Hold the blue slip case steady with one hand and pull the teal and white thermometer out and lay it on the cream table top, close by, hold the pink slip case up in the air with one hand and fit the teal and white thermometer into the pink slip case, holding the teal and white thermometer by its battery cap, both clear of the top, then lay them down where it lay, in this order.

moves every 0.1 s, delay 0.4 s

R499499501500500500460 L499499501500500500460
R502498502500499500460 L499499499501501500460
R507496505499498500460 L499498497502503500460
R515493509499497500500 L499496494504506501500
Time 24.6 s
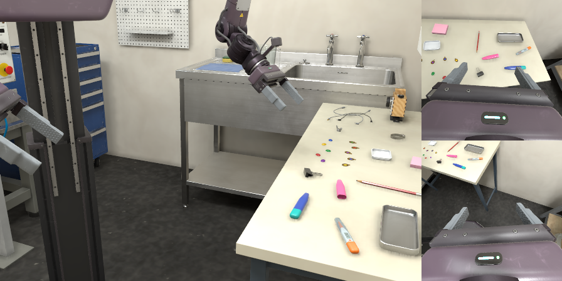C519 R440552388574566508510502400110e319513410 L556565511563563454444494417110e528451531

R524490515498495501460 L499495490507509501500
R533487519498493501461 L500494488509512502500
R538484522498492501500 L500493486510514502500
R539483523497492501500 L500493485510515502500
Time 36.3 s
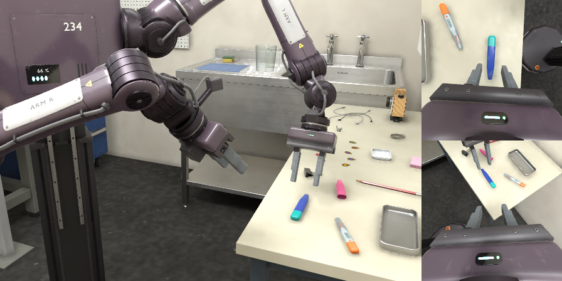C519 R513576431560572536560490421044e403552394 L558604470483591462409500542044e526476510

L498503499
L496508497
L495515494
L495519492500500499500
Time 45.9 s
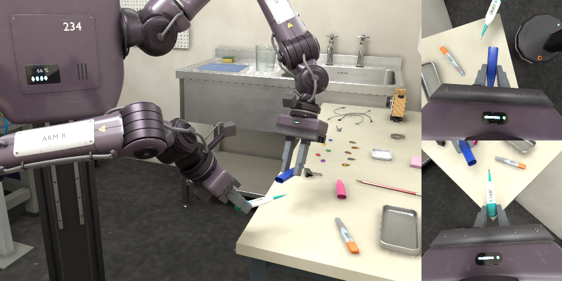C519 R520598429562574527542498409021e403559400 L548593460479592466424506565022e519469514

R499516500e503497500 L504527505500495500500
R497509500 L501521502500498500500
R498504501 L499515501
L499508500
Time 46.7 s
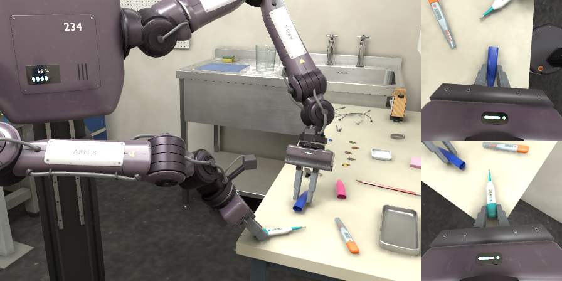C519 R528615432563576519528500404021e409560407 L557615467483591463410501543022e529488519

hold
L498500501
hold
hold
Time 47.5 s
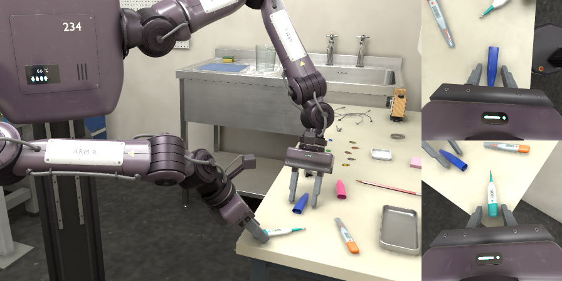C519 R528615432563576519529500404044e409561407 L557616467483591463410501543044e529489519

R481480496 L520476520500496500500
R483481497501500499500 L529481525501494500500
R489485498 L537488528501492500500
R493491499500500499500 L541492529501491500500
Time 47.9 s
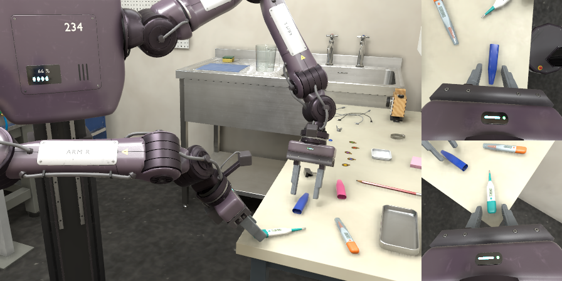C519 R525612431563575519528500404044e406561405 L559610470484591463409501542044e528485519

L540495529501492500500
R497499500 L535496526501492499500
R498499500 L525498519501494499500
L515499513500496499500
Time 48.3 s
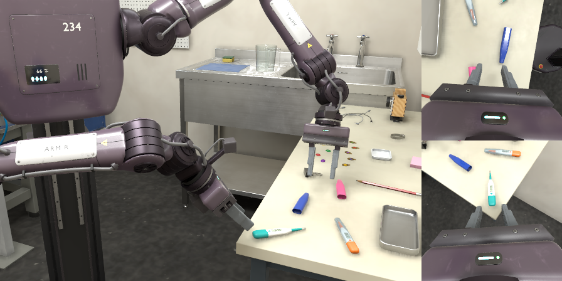C519 R519605429565574519528500404044e400562400 L573603482487592462406500533044e525481521

L507499506500498500500
hold
hold
L498499501
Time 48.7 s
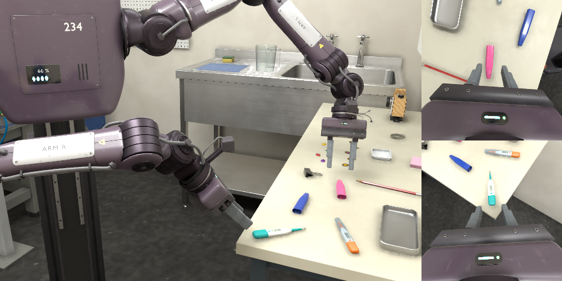C519 R518605429565574519528500404044e399562399 L587603492492592462403500522044e527487523

L498499501
R501502502 L498502499
R504505502 L498506497
R508510503 L497512496
R511514504 L497517494
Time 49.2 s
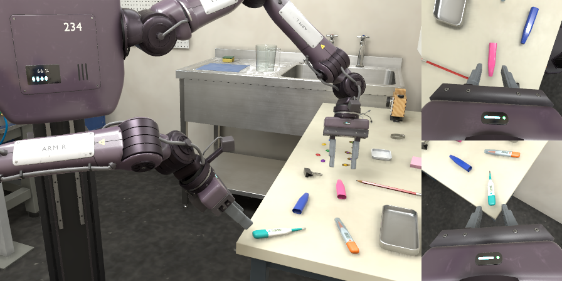C519 R518605429565574519528500404044e399562399 L588602493492592462402500522044e528488523

R513516504 L497520492
R513515504 L496519493
R510511503 L496515494
R506507502 L497510496
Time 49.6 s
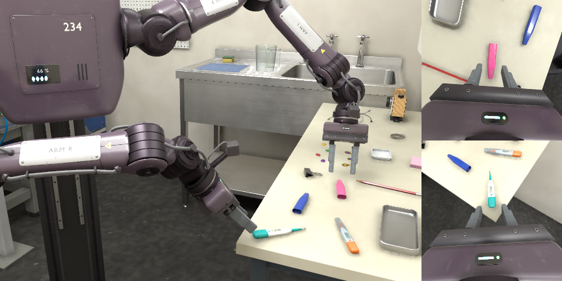C519 R521608430565574519528500404044e401562401 L587607491492592462402500522044e529490523

R502505502 L498505498
R501502502 L498501499
hold
L498500500
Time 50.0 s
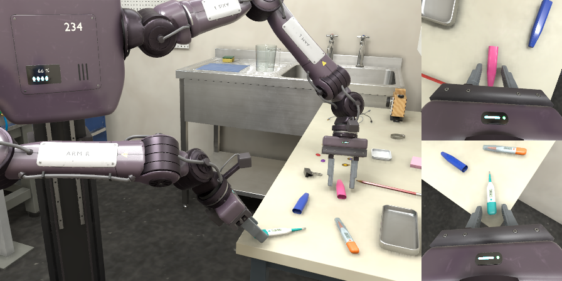C519 R527615431565574519528500404044e406561405 L587615488492592462402500522044e531497522

hold
R499500500500500500492 L498500500500500500492
hold
hold
hold
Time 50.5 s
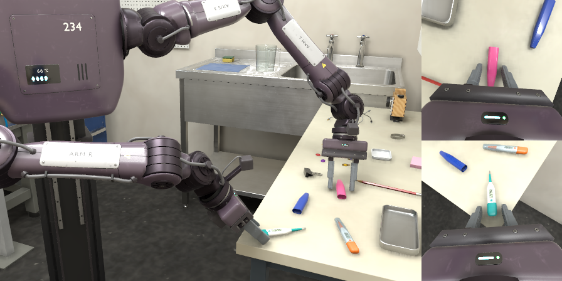C519 R528615432565574519528500404044e407561406 L587616487492592463402500522044e531498522

hold
L499500500500500500492
hold
L498500500500500500492
R500500501500500500492
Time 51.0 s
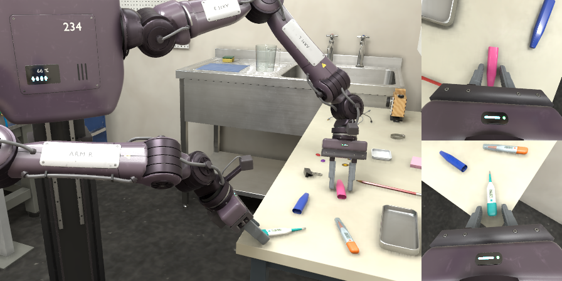C519 R528615432565574519528500404044e407561406 L587616487492592463402500522036e531498522

L498500500500500500492
R499500502500500500492
hold
R499500501500500500492
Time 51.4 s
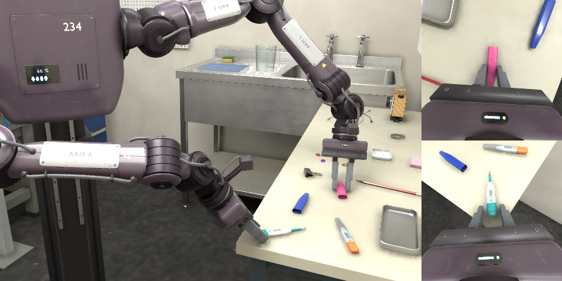C519 R528615431565574519528500404029e407561406 L587616487492592463402500522023e531498522

hold
R500500501500500500492
hold
hold
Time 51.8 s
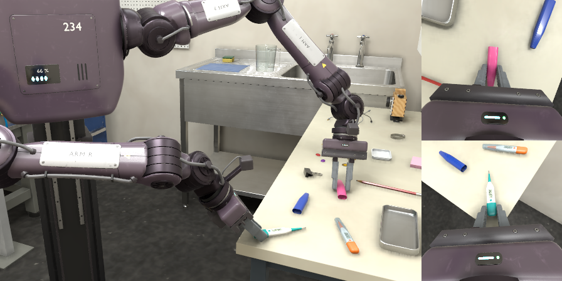C519 R528615432565574519528500404022e407561406 L587616487492592463402500522022e531498522

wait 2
R499496500 L498496501
R498490500 L497491501500501500500
R494480500500498499500 L494482498499503499500
R488472500499496498500e493499492 L488473494499505498500
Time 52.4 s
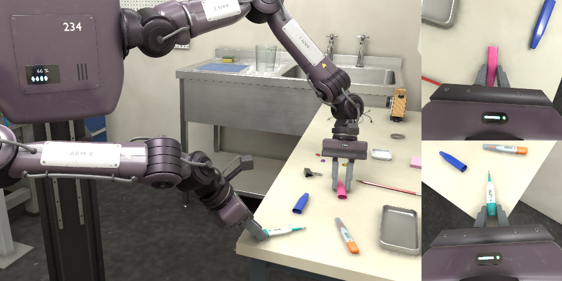C519 R528615432565574519528500404021e407561406 L587616487492592463402500522022e531498522

R479467500498493496500 L479468488500509498500
R471467500498489495500 L471467484500512498500
R465472500498486493500 L467470480499515497500
R463479500497485493500 L464475479499517497500
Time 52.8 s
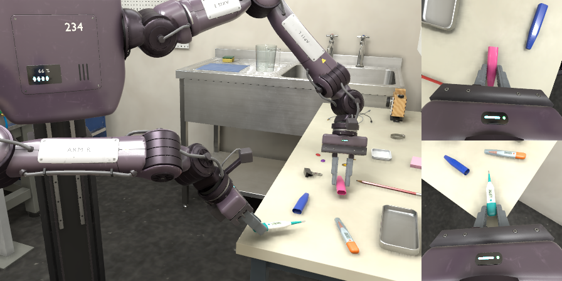C519 R526608432565573520531499405021e405561403 L585609486492592462403502526022e529491521

R468487502497487494500 L463480479499518497500
R477493504497489495500 L463484479499517497500
R487497504498493497500 L463489478499517497500
R495499503499497499500 L463493478500518496500
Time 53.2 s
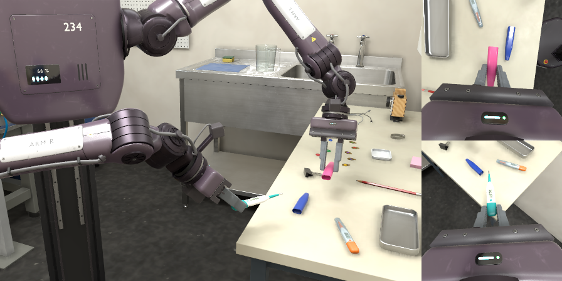C519 R514597431567568528545493411021e396561396 L573598478489593464410506543022e525479519

L463496479500517496500
L464497479500516496500e496493494
R499499501 L468498481500512497500e499500505
L473499484500508498500e502505510
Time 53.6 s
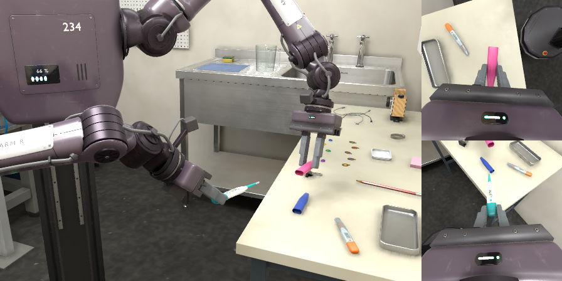C519 R505594432567565535556487418021e387562391 L557592468484593467425510565022e519469513

L481500489500505499500e503506507
L488499494e503503501
L494499497e502501499
Le502502499
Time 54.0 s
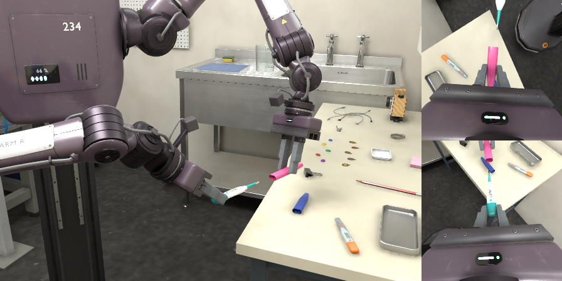C519 R505594432567566535556487418021e387561391 L543591459483594471441514580022e516465511

hold
hold
R501499502500499499500
R504499504
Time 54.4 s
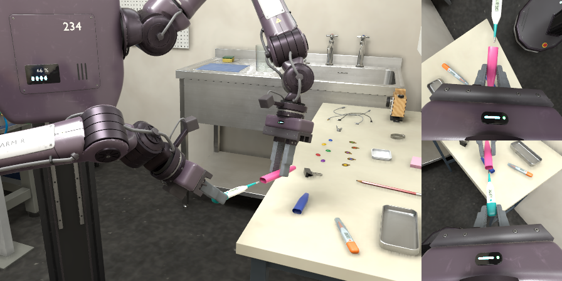C519 R506594432567566535556487418021e387561391 L539591456482594472444514581022e517465513

R509498507
R514497510
R517497513
R518497514e521499511
R516497512
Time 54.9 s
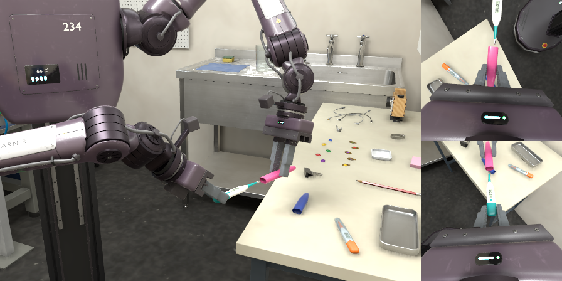C519 R507594433567565536557486419021e388561392 L539591456482594472444514581022e517466513

R513498510 L498499501
R510498508
R508498508
R507498507
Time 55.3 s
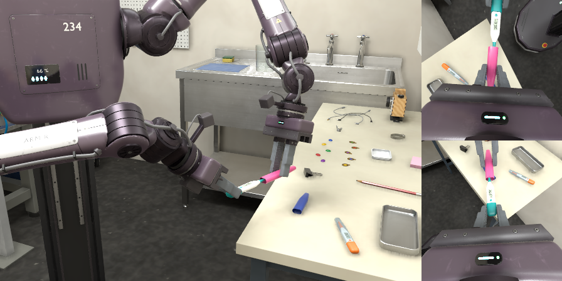C519 R515593439567565536557486419021e397560396 L539592456482594472444514581022e517466513

R505498505
R502498503
hold
hold
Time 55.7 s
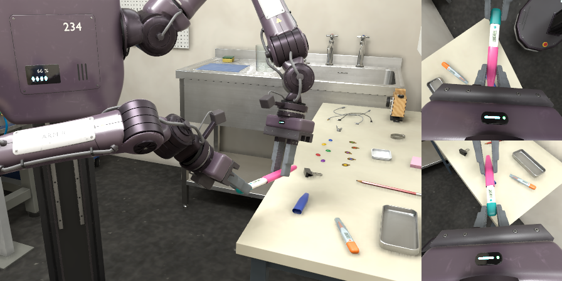C519 R519593441567565536557486419021e401559398 L540591456483595472443514581022e516465513

hold
R501498503
R503498504
R507497506
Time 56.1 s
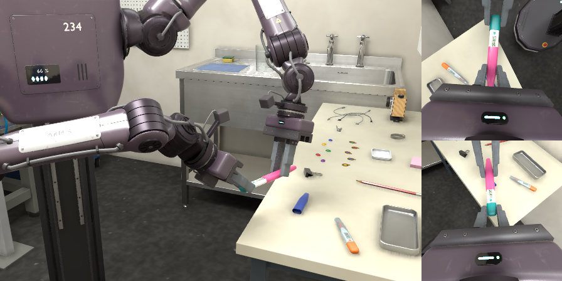C519 R520593442567565536557486419021e402559398 L540591456483594472443514581022e516465513

R510497508
R511497510
R511497510
R510497509
R508497507501500499500
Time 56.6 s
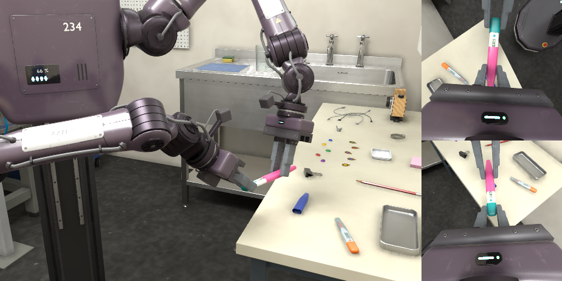C519 R523593444567566536557486419021e405558400 L540591456483594472443514581022e516465513

R505498506
R503498504
hold
R500497502
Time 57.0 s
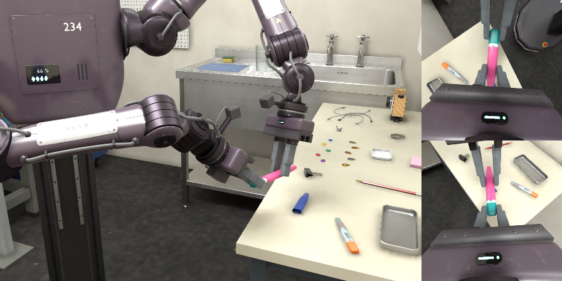C519 R527592447567566536557486419021e409556403 L540591456483594472443514581022e516465513

R499498501
R498498500
R497498500
R497498500
